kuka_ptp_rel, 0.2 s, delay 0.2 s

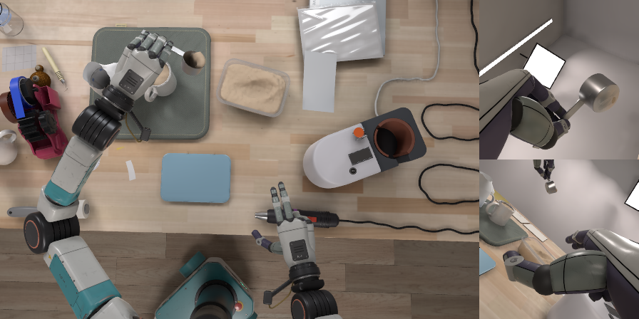R joints 141 5 -137 121 164 31 -25, 448 169 1085, 26 42 -87, 46 73 50, 85, tips 82 26 99, 24 124 108, 4 129 114, -8 29 64, -16 31 56. L joints -12 66 47 105 56 -30 -9, 511 601 1226, 79 39 -48, -58 20 -79, 0, tips 15 -42 121, 20 -54 121, 3 -51 122, -12 -49 119, -28 -50 106. Torso joints 396. Camera 407 262 1957, 7 8 -99, 73 -69 0

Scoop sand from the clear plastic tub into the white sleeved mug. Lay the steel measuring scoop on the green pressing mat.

R: GRIP(85.4)
L: PTP_REL {A1 3.39, A2 0.45, A3 -1.26, A4 4.06, A5 -10.61, A6 -10.22, A7 7.50}
